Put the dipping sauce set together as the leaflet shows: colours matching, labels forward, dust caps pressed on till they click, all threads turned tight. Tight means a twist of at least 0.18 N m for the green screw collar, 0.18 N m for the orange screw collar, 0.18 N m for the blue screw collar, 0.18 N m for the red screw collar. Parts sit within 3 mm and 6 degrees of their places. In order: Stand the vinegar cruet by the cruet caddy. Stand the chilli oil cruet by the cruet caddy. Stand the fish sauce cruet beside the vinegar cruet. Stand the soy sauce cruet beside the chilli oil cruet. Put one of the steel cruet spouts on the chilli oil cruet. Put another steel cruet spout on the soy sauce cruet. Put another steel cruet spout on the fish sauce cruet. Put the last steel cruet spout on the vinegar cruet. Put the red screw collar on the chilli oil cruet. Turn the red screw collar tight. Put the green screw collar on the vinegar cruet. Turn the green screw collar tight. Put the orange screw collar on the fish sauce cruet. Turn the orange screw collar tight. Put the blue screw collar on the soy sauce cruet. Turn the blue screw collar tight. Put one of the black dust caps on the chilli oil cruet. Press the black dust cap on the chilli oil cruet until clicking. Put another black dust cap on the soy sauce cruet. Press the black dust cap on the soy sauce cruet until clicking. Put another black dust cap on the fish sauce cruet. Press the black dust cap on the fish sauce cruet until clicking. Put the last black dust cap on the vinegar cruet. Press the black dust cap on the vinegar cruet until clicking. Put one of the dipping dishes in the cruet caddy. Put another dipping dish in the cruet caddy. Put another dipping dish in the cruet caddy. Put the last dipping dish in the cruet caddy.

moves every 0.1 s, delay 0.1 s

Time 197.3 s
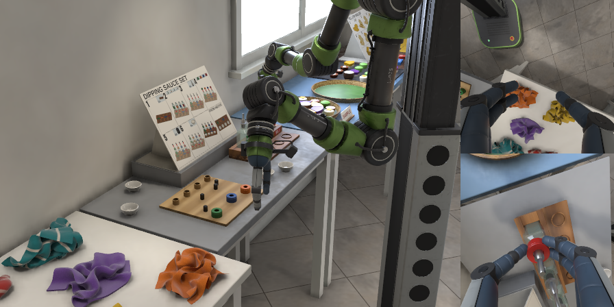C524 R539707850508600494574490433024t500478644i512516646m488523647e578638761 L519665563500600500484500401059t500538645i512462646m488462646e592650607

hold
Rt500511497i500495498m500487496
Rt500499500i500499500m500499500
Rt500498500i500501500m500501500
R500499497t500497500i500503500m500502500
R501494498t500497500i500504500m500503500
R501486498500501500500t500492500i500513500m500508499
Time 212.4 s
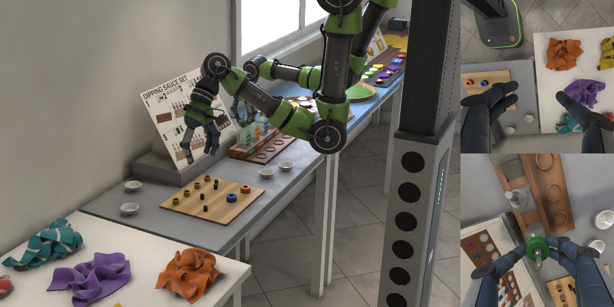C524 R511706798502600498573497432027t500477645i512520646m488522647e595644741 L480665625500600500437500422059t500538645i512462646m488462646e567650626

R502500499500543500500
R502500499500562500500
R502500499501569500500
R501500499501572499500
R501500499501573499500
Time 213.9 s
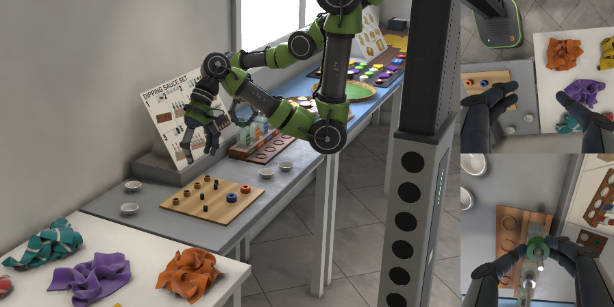C524 R510707797497600503409496542027t500477645i512520646m488522647e565619760 L480665625500600500437500422059t500538645i512462646m488462646e567650626

R501500499498573501500
R501500499499573501500
R501500500499573501500
R501500500499572501500
R501500500499572501500
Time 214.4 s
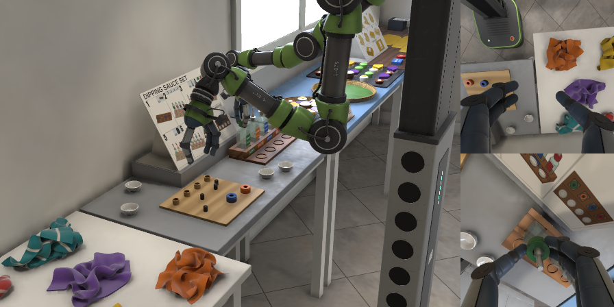C524 R510707798500600505479496598027t500477645i512520646m488522647e571623762 L480665625500600500437500422059t500538645i512462646m488462646e567650626

R501500500499570501500
R501500499499552502500
R500500499499530502500
hold
hold
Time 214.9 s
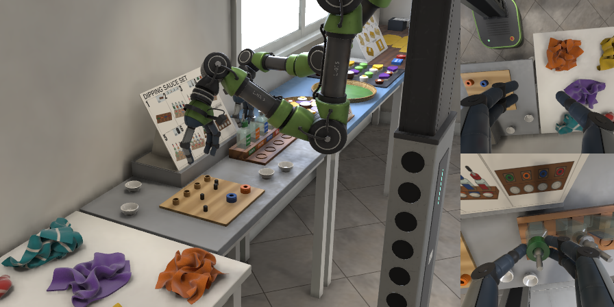C524 R510707798503600503552496585027t500477645i512520646m488522647e583633757 L481665625500600500437500422059t500538645i512462646m488462646e567650626

hold
hold
Rt500506498i500496499m500494498
R501499499500496500500t500501500i500499500m500499500
R502499499500477500500t500499500i500501500m500501500
R503499498500455500500t500497500i500503500m500503500
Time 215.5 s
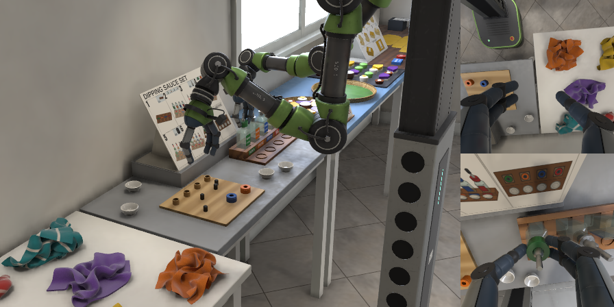C524 R510707798502600503547496588029t500476646i512521646m488523647e582633757 L480665625500600500437500422059t500538645i512462646m488462646e567650626

R503499498500438500500t500496500i500504500m500504500
R502498498500431500500t500496500i500505500m500505500
R502498499499429500500t500496500i500504500
R502498499499428500500t500498500
R502498499499428499500
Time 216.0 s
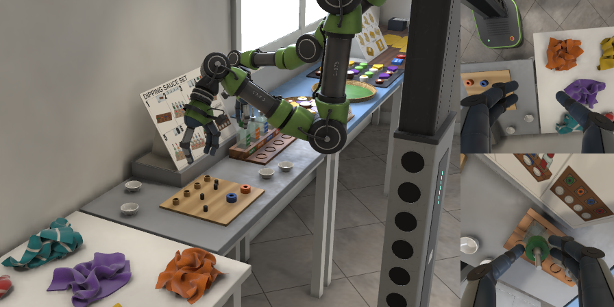C524 R511707798498600504466496594039t500471646i512526646m488528647e573625762 L480665625500600500437500422059t500538645i512462646m488462646e567650626

R502498499500428499500t500501500i500501501
R502498499500428499500
R502498499500428499500i500501500
R502498500500428500500
R502499500501428500500
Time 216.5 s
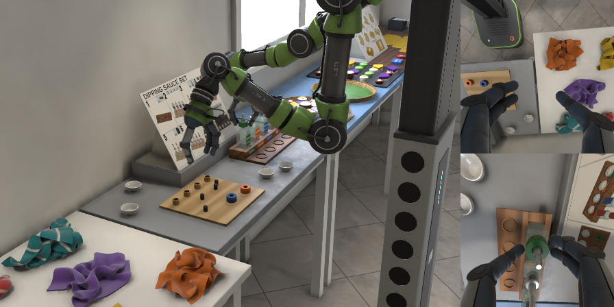C524 R511707798496600500402496520040t500471646i512528647m488528647e565620759 L480665625500600500437500422059t500538645i512462646m488462646e567650626

R502499500501428500500
R501499500501428500500
R501499500501428500500
R501499500501428500500
R501499500501428500500
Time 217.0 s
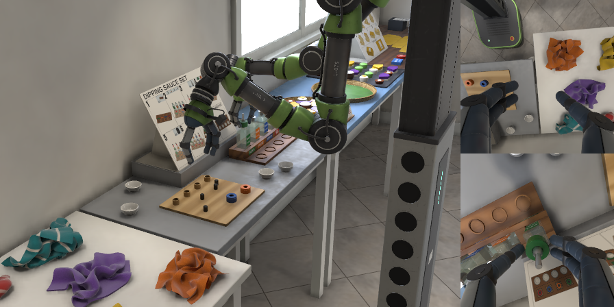C524 R511707798498600496440495420040t500471646i512528646m488528647e577634747 L480665625500600500437500422059t500538645i512462646m488462646e567650626

R501499500501427501500
R500499500501427501500
R500499500501428502500
R500499500501429502500
R500499500500433502500
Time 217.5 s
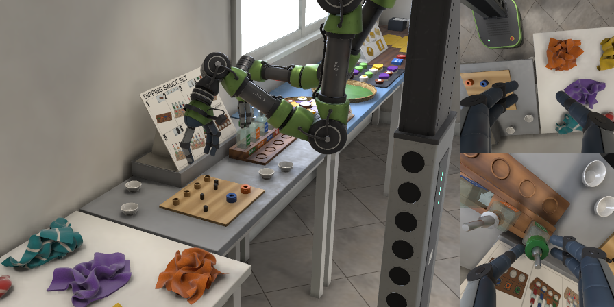C524 R511707798503600496528495404040t500471646i512528646m488528647e588641741 L480665625500600500437500422059t500538645i512462646m488462646e567650626

R499499501501451502500
hold
R500499500500490502500
R501499500
hold
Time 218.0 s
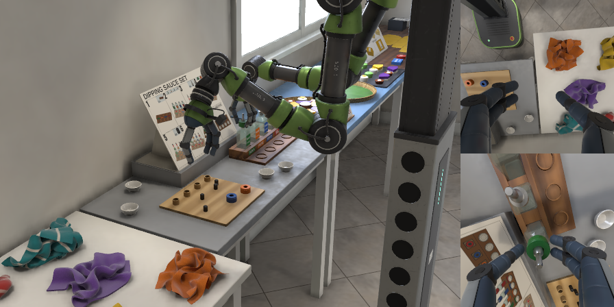C524 R510707798503600498573496432040t500471646i512528646m488528647e595643741 L480665625500600500437500422059t500538645i512462646m488462646e567650626

hold
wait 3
R501499498
hold
hold
hold
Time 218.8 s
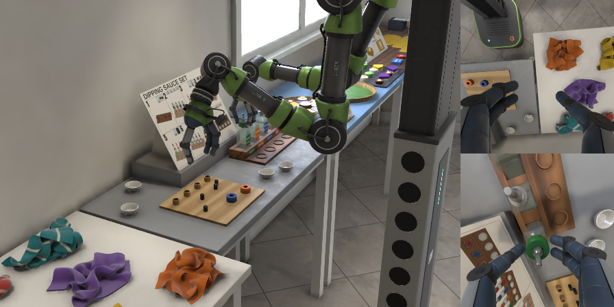C524 R511707798503600497573496432040t500471646i512528646m488528647e595643741 L480665625500600500437500422059t500538645i512462646m488462646e567650626

R501500500500499500500t500503500i500497500m500496500
Rt500505500i500496500m500494500
Rt500505500i500496500
Rt500505500i500496500m500494500
R501499499t500501500i500496501m500494500
R501499499500503500500i500496501m500499500
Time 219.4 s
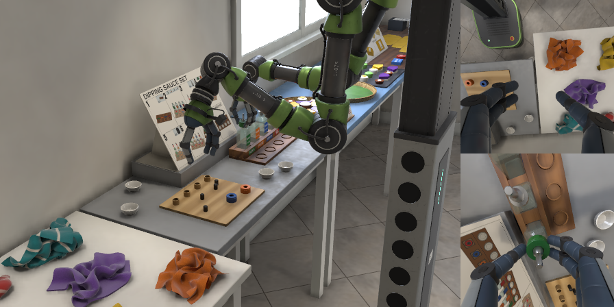C524 R511707798503600497574496433031t500475646i512523647m488523647e595643741 L480665625500600500437500422059t500538645i512462646m488462646e567650626

R502499499500521500500t500503499i500499500m500497499
R502499500500541500500t500509498i500497499m500495498
R502500500500559500500t500512496i500495497m500492497
R501499500501567500500t500509497i500495498m500494498
R501499500501571499500t500509497i500494498m500493498
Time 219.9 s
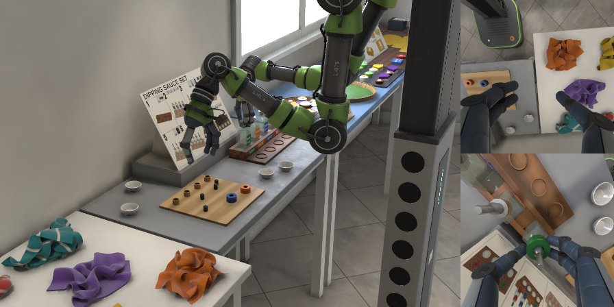C524 R511707798501600495537495407027t500477645i512523647m488521647e592643741 L480665625500600500437500422059t500538645i512462646m488462646e567650626

R501499500501572499500i500493498m500492498
R501499500501573499500t500510497i500492497m500491497
R501499500501573499500
R501499499501572499500
R502499499500572499500i500493498
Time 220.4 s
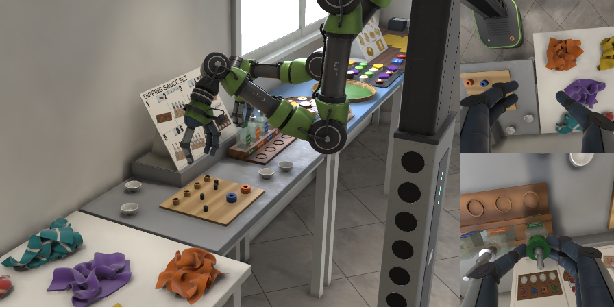C524 R511707798497600497439496421027t500478645i512522646m488521646e579636745 L480665625500600500437500422059t500538645i512462646m488462646e567650626

R502499499500572499500
R502498499499572499500
R502498499499572499500
R502498499499572499500
R502499499499572499500
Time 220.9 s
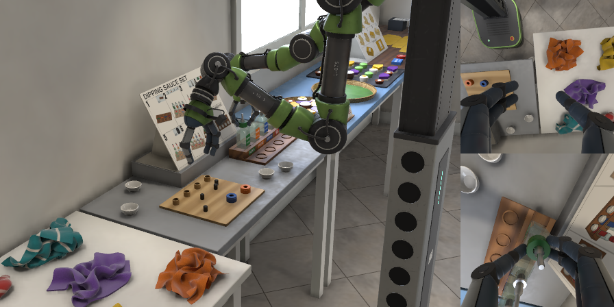C524 R511707797496600501402496521027t500478645i512522646m488521646e565621758 L480665625500600500437500422059t500538645i512462646m488462646e567650626

R502499499499572500500
R502499499500572500500
R502499499500572500500
R501499499499572500500
R501499499499572501500
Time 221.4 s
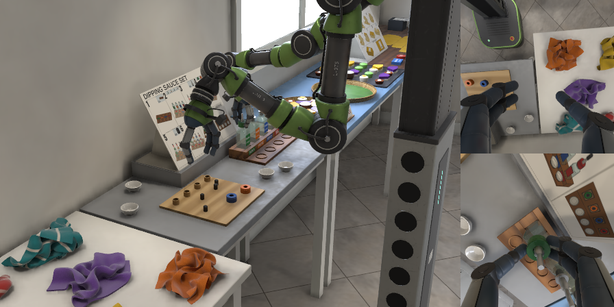C524 R511707797499600504467496594027t500478645i512522646m488521646e571623762 L480665625500600500437500422059t500538645i512462646m488462646e567650626

R501499499499572501500
R501499498499571501500t500509497m500493498
R501498498499554501500t500510497m500492498
R501498498499532501500
Rt500509497m500493498
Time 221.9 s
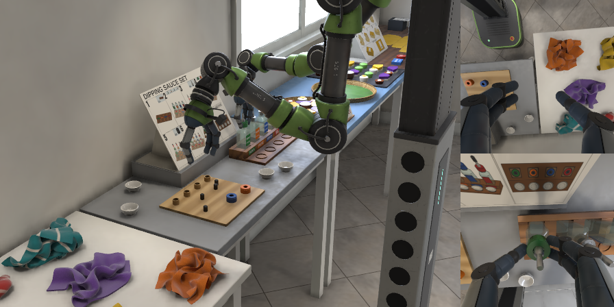C524 R511707797502600503548496588027t500478645i512522646m488521646e582633757 L481665625500600500437500422059t500538645i512462646m488462646e567650626

Rt500507499i500495499m500494499
hold
Rt500507498
hold
Rt500504499i500497499m500496499
Rt500501500i500499500m500499500
R501499499500491500500t500499500i500501500m500501500
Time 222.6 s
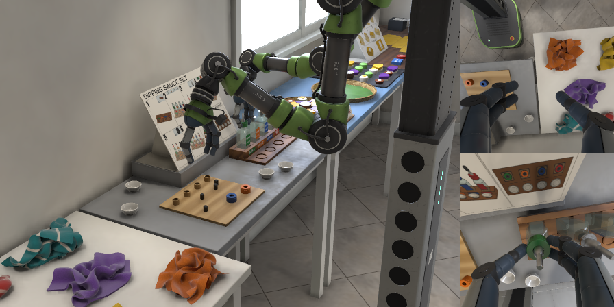C524 R511707797502600503553497585029t500477646i512523646m488522647e584634756 L480665625500600500437500422059t500538645i512462646m488462646e567650626

R501499499500470500500t500497500i500503500m500503500
R501499500501449500500t500496500i500504500m500504500
R501499500500435500500t500495500i500505500m500506500
R501499499500430500500i500503500m500504500
R502498499499429499500i500501500
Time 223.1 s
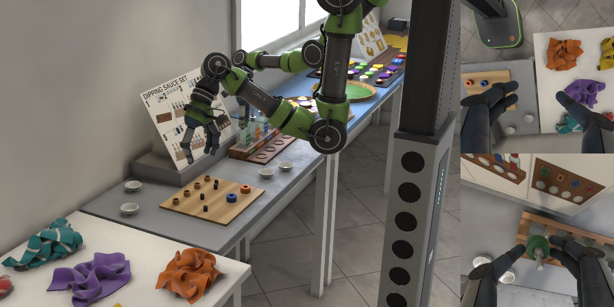C524 R511708798500600504500496600038t500472646i512528647m488527647e578629760 L480665625500600500437500422059t500538645i512462646m488462646e567650626

R502498498499428499500
R503497499499428499500
R503498498500428499500
R503498499500428499500
R502498499500428500500
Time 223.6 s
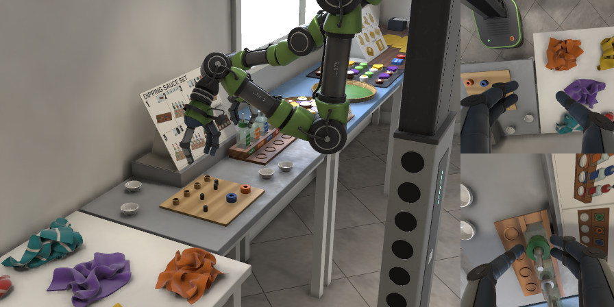C524 R511708797496600502415496552040t500471646i512528647m488528647e565619762 L480665625500600500437500422059t500538645i512462646m488462646e567650626

R501498500500428500500
R502499500501428500500
R501499500501428500500
R502499500501428500500
R501499500501428500500
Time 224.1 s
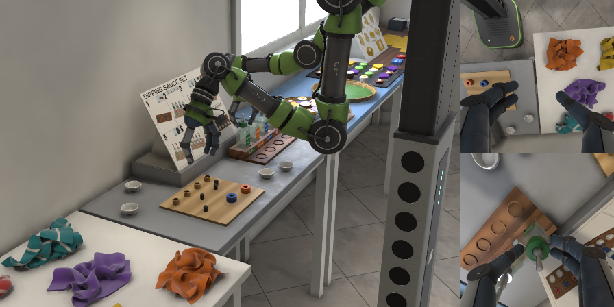C524 R511707798497600497416495445040t500471646i512528647m488528647e572630750 L480665625500600500437500422059t500538645i512462646m488462646e567650626

R502500500501428500500
R501500500501428500500
R501499500501428501500
R500499500501428502500
R500499500501428502500
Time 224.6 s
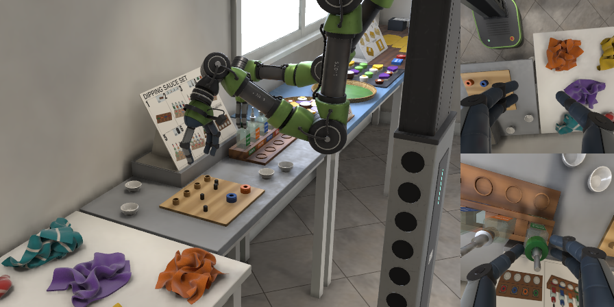C524 R511707798501600495493495400040t500471646i512528647m488528647e583638743 L480665625500600500437500422059t500538645i512462646m488462646e567650626

R500499500501429502500
R500499501501437502500
R500499501501457502500
hold
R500499500
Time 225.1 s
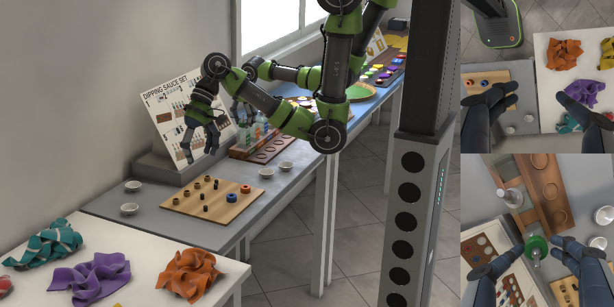C524 R511707798504600498571496430040t500471646i512528647m488528647e594643741 L480665625500600500437500422059t500538645i512462646m488462646e567650626

hold
hold
Rt500502500i500498500m500497500
Rt500506500i500495500m500494500
hold
Rt500506500i500495500m500494500
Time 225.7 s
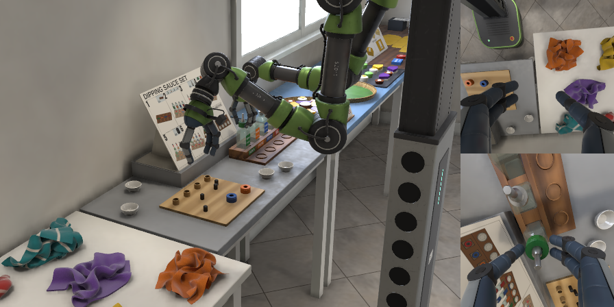C524 R511707798503600498573496432034t500474646i512525647m488525647e595643741 L480665625500600500437500422059t500538645i512462646m488462646e567650626

Rt500506500i500495500m500494500
R501499499499503500500t500501499i500498500m500499499
R502500499499520500500t500505498i500497499m500496498
R502500499500541500500t500509496i500494498m500493497
R502500500500558500500t500513496i500492497m500491497
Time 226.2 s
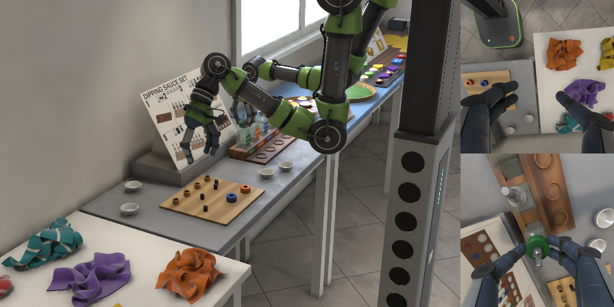C524 R511707798503600497566496425029t500476646i512523647m488522647e594643741 L480665625500600500437500422059t500538645i512462646m488462646e567650626

R501499500501567500500
R501499500501571500500t500511497
R501499500501572499500
R501499500501573499500
R501499500501572499500
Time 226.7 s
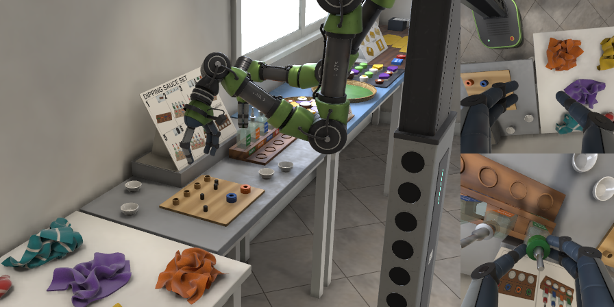C524 R511707798499600495487495401028t500477645i512522646m488521646e585639743 L480665625500600500437500422059t500538645i512462646m488462646e567650626

R502499499501572499500
R502499499500572499500
R502499499499572499500
R502499499499572499500
R502499499499572499500
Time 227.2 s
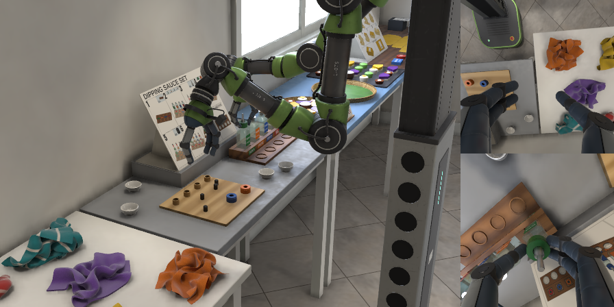C524 R511708798496600499405496470028t500477645i512522646m488521646e568625754 L480665625500600500437500422059t500538645i512462646m488462646e567650626

R502499498499572499500
R502499498499573499500
R502499498499573500500
R502499499499572500500
R502499499499572500500
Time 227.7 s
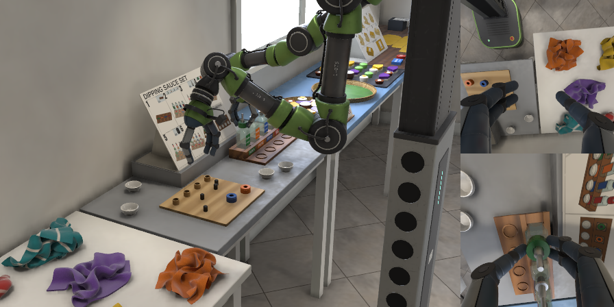C524 R511708797497600503425496566028t500477645i512522646m488521646e566619762 L480665625500600500437500422059t500538645i512462646m488462646e567650626

R501499499499572500500
R501499499499572500500
R501498499499572500500
R501498499499571500500
R501498498499554501500
